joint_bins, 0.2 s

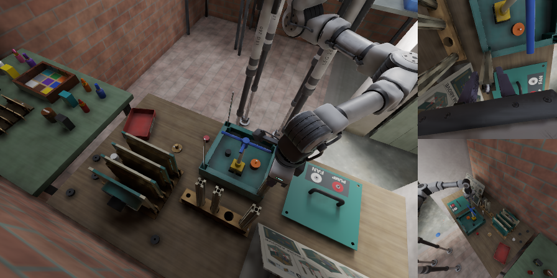R joints -59 94 88 95 86 92 54, 766 110 206, 0 0 -100, -100 -1 0, 34. Torso joints 669. Base. Camera 1059 35 748, -50 -22 -84, -45 89 3

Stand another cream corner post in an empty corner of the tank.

128 133 123 127 122 133 128 78 128 128 128 128
